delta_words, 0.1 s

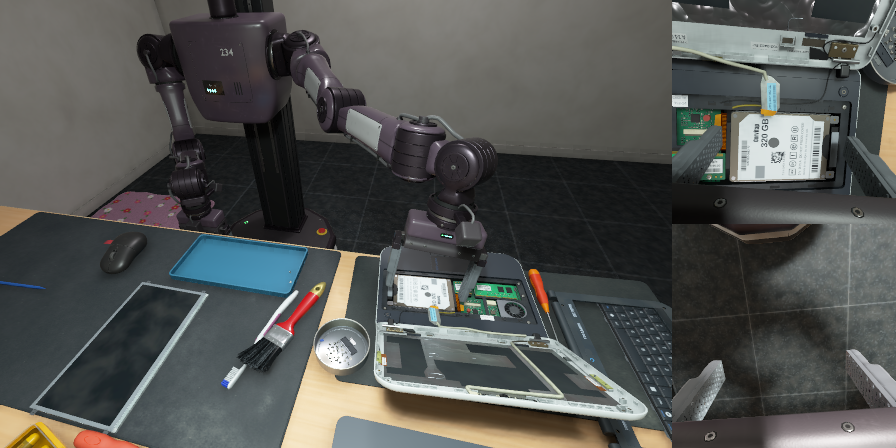R -371 616 683, 0 100 0, 97 0 -23, 110. L 133 427 365, -17 96 -20, -97 -13 19, 110. Camera 1227, -2 63 78, 100 4 0

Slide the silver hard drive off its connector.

R right 0 tipaway 0 L left 1 down 4 near 1
